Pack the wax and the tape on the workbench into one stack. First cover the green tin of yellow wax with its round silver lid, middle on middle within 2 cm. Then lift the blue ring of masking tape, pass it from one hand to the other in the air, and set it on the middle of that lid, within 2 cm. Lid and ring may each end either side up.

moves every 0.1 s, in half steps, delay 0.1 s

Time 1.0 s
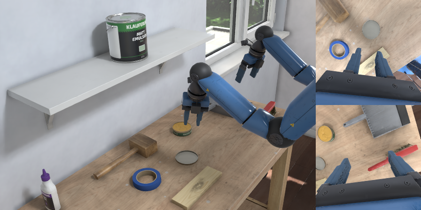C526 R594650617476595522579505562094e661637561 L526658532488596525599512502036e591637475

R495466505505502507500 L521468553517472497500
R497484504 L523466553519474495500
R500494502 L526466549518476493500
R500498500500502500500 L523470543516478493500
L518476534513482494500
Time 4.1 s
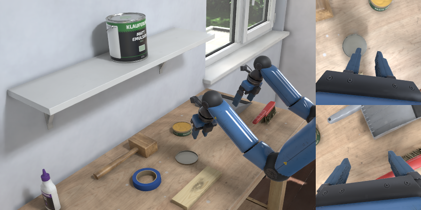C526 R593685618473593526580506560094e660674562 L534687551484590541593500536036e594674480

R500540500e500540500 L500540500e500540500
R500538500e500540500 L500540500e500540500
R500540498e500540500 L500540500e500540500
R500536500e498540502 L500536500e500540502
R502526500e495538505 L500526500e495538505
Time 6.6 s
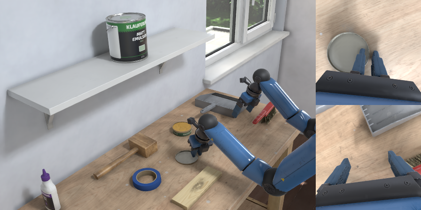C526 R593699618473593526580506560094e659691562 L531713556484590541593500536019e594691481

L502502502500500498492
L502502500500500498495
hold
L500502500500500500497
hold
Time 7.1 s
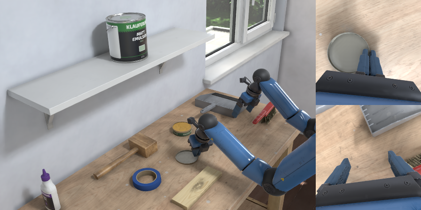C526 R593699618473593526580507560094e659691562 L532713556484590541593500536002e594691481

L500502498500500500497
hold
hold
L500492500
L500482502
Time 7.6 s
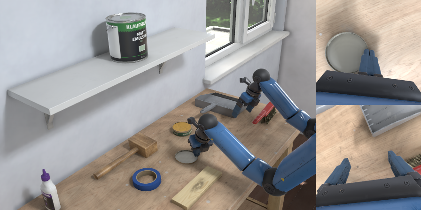C526 R593699618473593526580507560094e659691562 L532713556484590541593500536001e594691481

L496466511
L496460524500502500500
L494464544500506500500
R500500500 L491472563500508500500
L490478579500510500500
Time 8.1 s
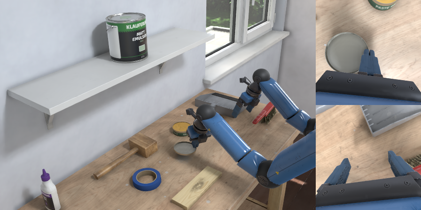C526 R593699618473593526580506560094e659691562 L530704563485590541594500533001e590687486

L492482588500510500500
L498480589500510500500
L504478588502510500500
L507478583502510502500
L512480571500510502500
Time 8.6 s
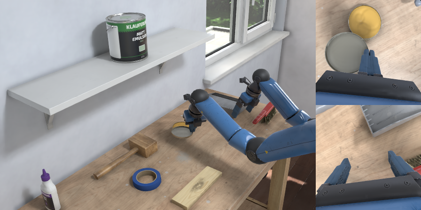C526 R592699618473593526580506560094e659691562 L529699587490590542597500524001e584672502

L511484553500508500500
L506488532502504500500
L503492515
hold
hold
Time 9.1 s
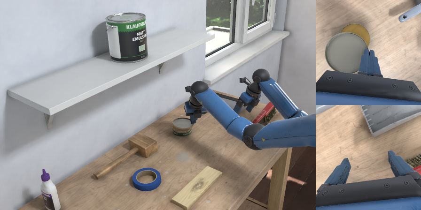C526 R593699618473593526580506560094e659691562 L531696598491590543598500519001e583663510

hold
L499504508
L496508520
L496512534
L497518540
L500524535
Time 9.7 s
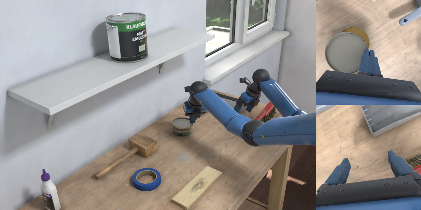C526 R593699618473593526580506560094e659691562 L531698602491590543598500519001e582659513

L501526527
L501524514
L499518504
L500514500
hold
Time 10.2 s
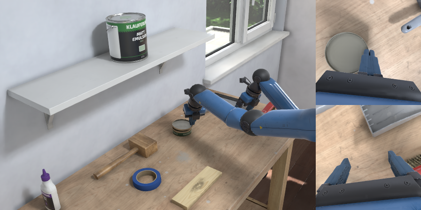C526 R593699618473593526580506560094e659691562 L531704608491590543598500519001e581652517

L500502500
hold
hold
L500500500500500500515
hold
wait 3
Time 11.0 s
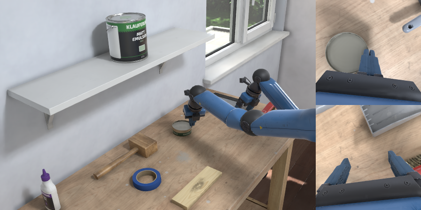C526 R593699618473593526580506560094e659691562 L531705608491590543598500519009e581652517

hold
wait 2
R491498496498502502500 L500490498500500500507
R479496492495506503500 L499478494500500500515
R462494485493510507500 L491466482500498500500
R449492477490516508500 L482462466500496500518
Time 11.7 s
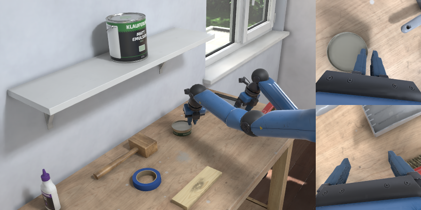C526 R590699617473593525581508558094e658690562 L531703607491590543598500519020e581653516

R440490471486518510500 L467466447498492500500
R435488466484520509500 L456478431498488500507
R434486462484520509500 L449488420498486498500
R434486460484522509500 L449496412498486498507
R436486460484522509500 L450496408498484500500
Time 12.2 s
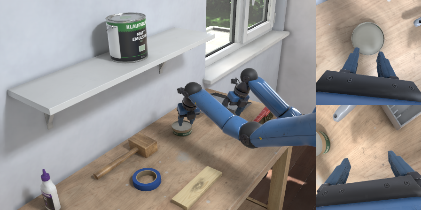C526 R574696609469593518589522541094e649685563 L521696592488590541596500528045e578661508

R437484456484520507500 L456496405496484499500
R439484453482520507500 L462496404496484499500
R444484451482520507500 L467496403498484500500
R444484449483520505500 L469496399498484500500
R444482447483520505500 L471496399496482497500
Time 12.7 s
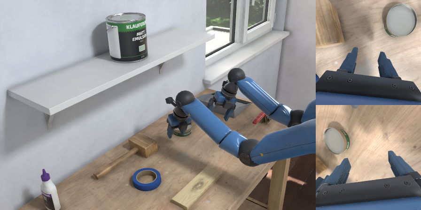C526 R557692597465593510593533518094e639678561 L509694566482591538591500542052e575671495

R447480446483522505500 L466500405496482497500
R449482444481522503500 L457504411498482500500
R452482441481520503500 L446506415498482500500
R454480441481520503500 L440510418496480497500
R456478439482520501500 L438512418496480497500
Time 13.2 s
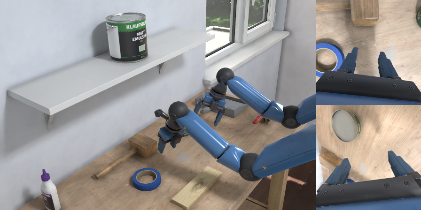C526 R542688582463593501593537492094e630671557 L498695540477592533582500557052e572676483

R456480437482520501500 L438512414498480500500
R461480436482520501500 L441512412498480500500
R465478437482520499500 L447512411498480498500
R473482446486516498500 L454510417498482500500
R481486460490512498500 L461510426498484500500
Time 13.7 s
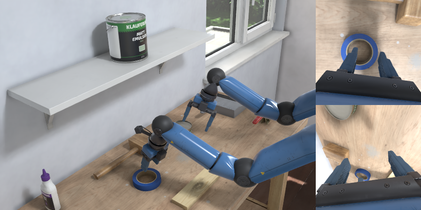C526 R530682564463592492589533468094e622663552 L481699516474593526570499572052e566674474

R488492477492508501500 L473506444498488500500
R496496491 L484504465498494500500
L493502482
L499500496500498500500
hold
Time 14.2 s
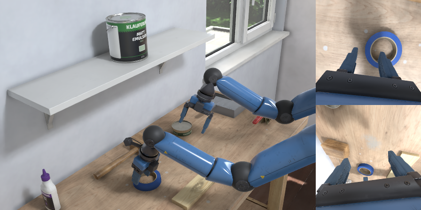C526 R527680558463592489587531461094e620660550 L475700502472593523563500577052e563673468

hold
L498508502500500500497
L495520503500500500495
L491530506
L488538508
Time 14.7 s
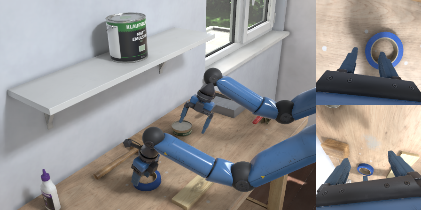C526 R527680558463592489587531461094e620661550 L474703503472593522563500578052e563673468

L488538508
L493532507500500502495
R500498498 L495520505
L498510502
hold
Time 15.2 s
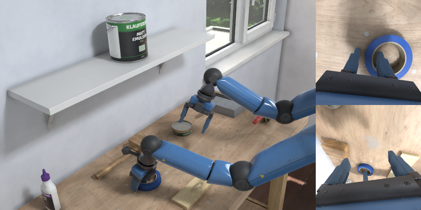C526 R527680558463592489587531461094e620661550 L471712505472593522563500578042e563673469

L500500500
L500500500500500500460
L500500500500500500460
L500498500500500500472
hold
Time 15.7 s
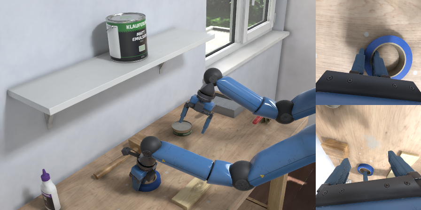C526 R527680558463592489587531461094e620661550 L471712505472593522563500578021e563673469

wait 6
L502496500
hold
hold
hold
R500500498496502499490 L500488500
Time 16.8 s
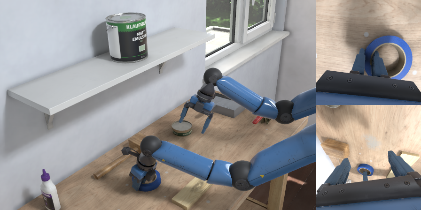C526 R527680558463592489587531461094e620660550 L471712505472593522563500578020e563673469

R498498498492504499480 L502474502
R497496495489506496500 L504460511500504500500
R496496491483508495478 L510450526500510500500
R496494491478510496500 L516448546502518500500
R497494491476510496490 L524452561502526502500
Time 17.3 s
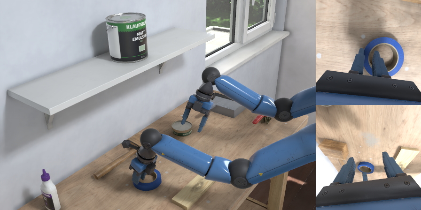C526 R526680557464592482586524454064e619658551 L472704508472593523565500576023e562671471

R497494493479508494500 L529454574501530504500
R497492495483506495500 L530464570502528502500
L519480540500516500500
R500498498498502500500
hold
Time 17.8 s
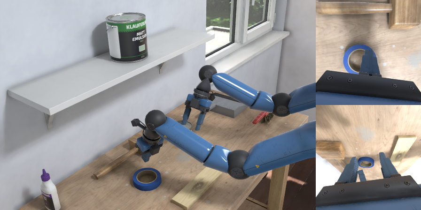C526 R526679556467589469583512446054e617655554 L479694524476593530581502559000e561668477

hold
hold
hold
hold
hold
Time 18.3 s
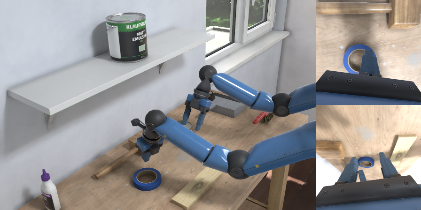C526 R525679555466589469583512445054e617655554 L478694524477593530581501559000e561668477

hold
hold
hold
L498502489500496500517
L496506475500492500535
L492512454500484498500
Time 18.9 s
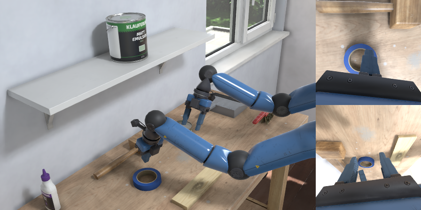C526 R525679555466589469583512445054e617655554 L478694522476593529579501561000e561668477

L489518439498478498540
L488520431498476498537
L492518433498476498500
L495514448500482498500
L498510467500488500500
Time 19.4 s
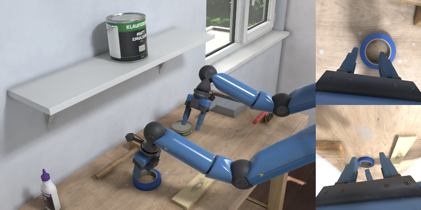C526 R525679555466589469583512445054e617655554 L475699506473593524565500576052e563673470

L499504486
L501500496
hold
hold
L498510502500500500497
L495520505500500500495
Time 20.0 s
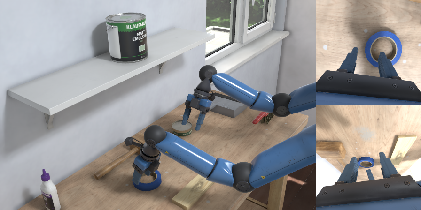C526 R525679555466589469583512445054e617655554 L475700503472593523563500578052e563674468

L491532506
L488540508
L488538510
L490530508500500500495
L495520505
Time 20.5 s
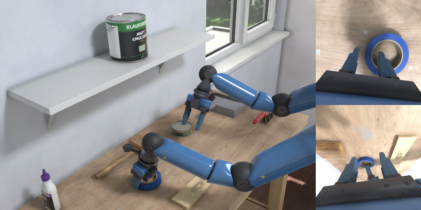C526 R525679555466589470583512445054e617655554 L472709504472593522563500578047e563674469

L498510502
L500504500
hold
hold
L500498500500500500460
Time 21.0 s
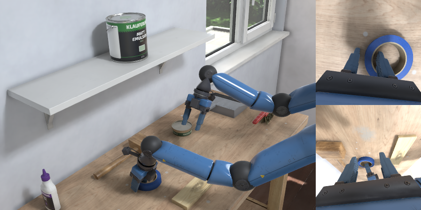C526 R525679555466589469583512445054e617655554 L471712505472593522563500578042e563673469

L500498500500500500460
L502498500500500500460
hold
hold
L500500500500500500469
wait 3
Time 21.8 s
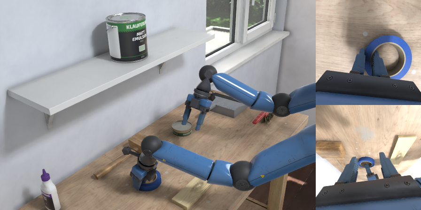C526 R526678555466589469583512445054e617655554 L472712505472593522563500578020e563673469

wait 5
L500502500
hold
hold
R502498502498504500497 L500490500
R505496505498508500496 L500476502500502500500
R511494508498512500500 L503458515500506500500
R515494509496514499500 L511446530500512500500
R515494509496510499500 L519444552502520502500
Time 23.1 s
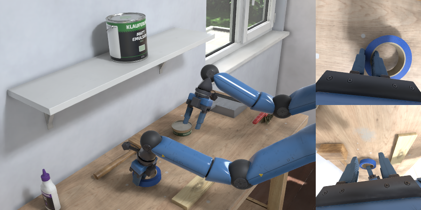C526 R527678556464589471579511439050e618657554 L472706507473593523565500576020e562672470

R509496508498508500496 L528448570502528502500
L534452583502532502500
L537458588502536502500
L542464585501536504500
R502498498 L546466583501536504500
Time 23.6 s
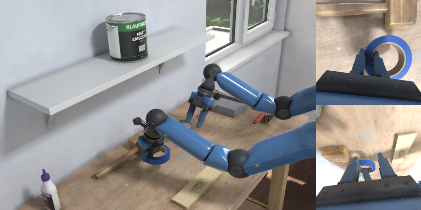C526 R528677558463588471575510435046e620659555 L481693528478593531584502554020e561668478

L550474582502536502500
R502498500500500500497 L551482580504536503500
R500500500500500500497 L553488579503538505500
L555490577503536505500
L554492571504534503500
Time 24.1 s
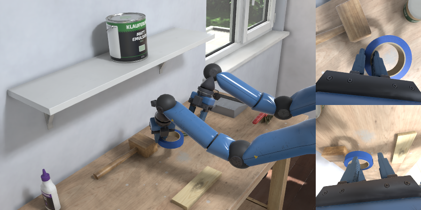C526 R528677558463588471575510435046e620659555 L495688551487591539598505522020e565666488

L548494559502530502500
L537494543502522502500
L526496527502514502500
L512496512
L504498503
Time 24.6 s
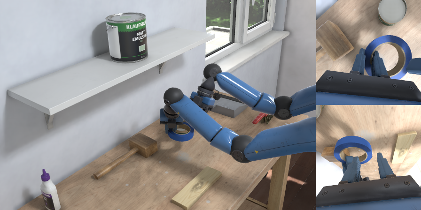C526 R528677558463588471576510435043e620659555 L505687563493590542600508500020e568665494

hold
hold
R498508498
R493518495500500502497
R488530490
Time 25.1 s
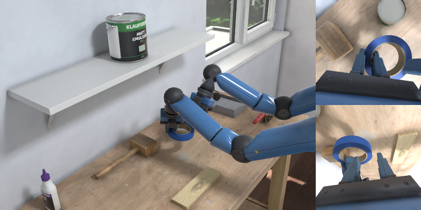C526 R528679557463588471575510435043e620659555 L505687563493590542600508501020e568665494

R484538487
R484538487
R488530490500500500497
R493520493
R497510495
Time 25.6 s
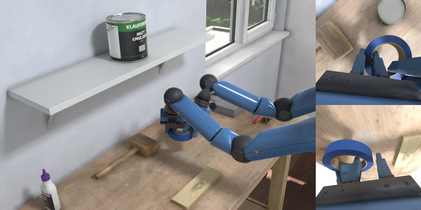C526 R524688554463588471576510435038e620659553 L505687563493590542600508501020e568665494

hold
R500500500
R500498500500500500462
hold
hold
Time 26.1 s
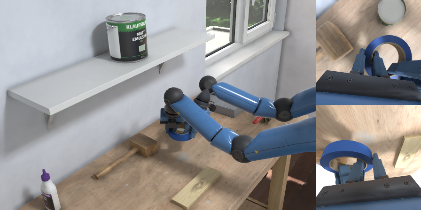C526 R524689554463588471576510435021e620659552 L505687563493590542600508501020e568665494

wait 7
L502500500500502500519
hold
hold
L500498498500500500500
hold
hold
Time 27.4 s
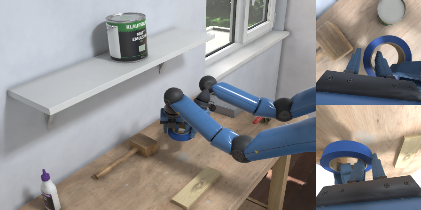C526 R524689554463588471576510435021e620659552 L505687563493590542600508500039e568665494

hold
hold
L503492496
L501482492
L502468486
R500498500500502500500 L503458482
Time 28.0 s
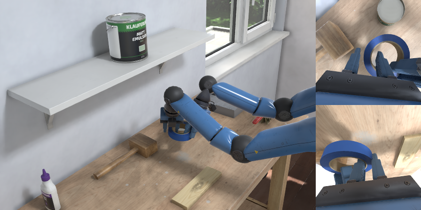C526 R524689554463588471576510435021e620659552 L505684562493590542600508500039e568664494

R499498504500506500500 L504458480
R496500509500512498500 L503466484
R493504519498520498500 L502480490
R487504526496528497500 L501490496
R486506530496532497500
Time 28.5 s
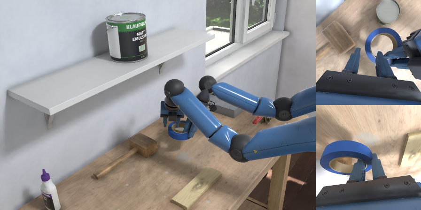C526 R522689557461588474567508426021e620659553 L505676558493590543600508500039e566663493

R488506530498534498500
R488506530498534498500 L502500498
R488504530496534497500
R490504533496534497500
R490504533498534500500
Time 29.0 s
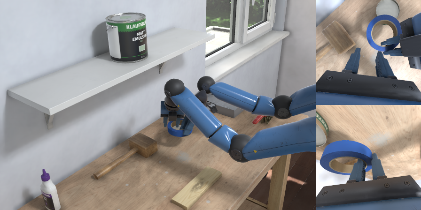C526 R519691566457589484540503409021e619657554 L506676558493590542600508500039e566663493

R488504532498534500500
R490502533496534501500
R490500531496532501500
R493502527498528502500
R494500519500520502500
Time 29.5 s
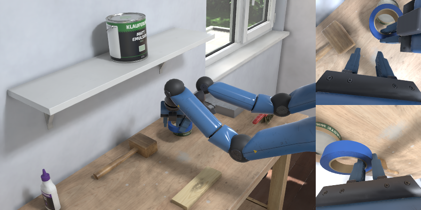C526 R516692575454589495510500400021e618655555 L506676558493590542600508500039e566663493

R498500512500512502500
R499498506500506500500
hold
hold
hold
R502502511
